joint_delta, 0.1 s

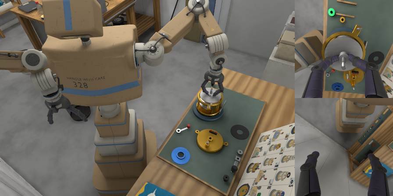R joints 134 12 -95 121 -70 38 114, 265 -101 285, 0 0 -100, 0 100 0, 126, tips 0 -74 146, 0 74 147. L joints 59 137 -77 129 -67 11 -27, 47 566 154, 0 1 -100, 41 91 1, 20, tips 0 18 145, 0 -18 145. Torso joints 486. Base. Camera 824 284 999, -68 -5 -74, 2 100 -8

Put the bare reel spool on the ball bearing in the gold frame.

R501500501500500501500500 L513480452494522465496486t500467482i500546468 B500500500
